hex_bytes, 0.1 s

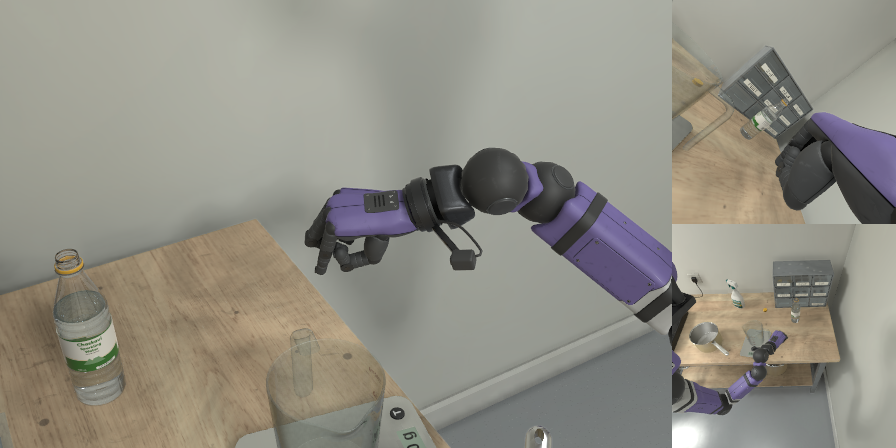R -25 575 765, -50 86 15, -87 -48 -11, 0, tips 22 45 80, 18 50 119, 6 36 87, -8 31 78, -19 32 71. Base. Camera 739, -1 56 83, 100 2 0

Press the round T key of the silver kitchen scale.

8D471B8087E488A7AFFFF800800800800800800800800800800800800800800800800800800
